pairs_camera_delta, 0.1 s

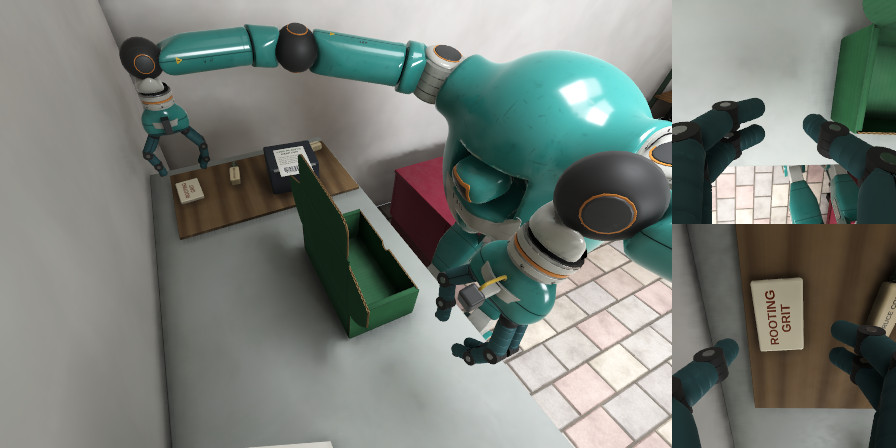R -362 -139 776, -1 72 69, 89 -32 33, 71, tips 0 -45 146, 12 44 147, -12 44 147. L 156 135 427, -27 67 69, -42 -72 54, 29, tips 0 23 145, 12 -23 146, -12 -22 146. Base. Camera 530, 0 -72 -70

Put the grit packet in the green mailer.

R: position x=-7 y=+24 z=+23 rotation rx=+0.0 ry=-0.6 rz=-0.6 grip=+1 thumb thumb_x=+0 thumb_y=+0 thumb_z=+0 index index_x=+0 index_y=+0 index_z=+0 middle middle_x=+0 middle_y=+0 middle_z=+0 | L: position x=+0 y=+0 z=+0 grip=-1 thumb thumb_x=+0 thumb_y=+0 thumb_z=+0 index index_x=+0 index_y=+0 index_z=+0 middle middle_x=+0 middle_y=+0 middle_z=+0 | base forward=+0 left=+0 turn_left=+0.0
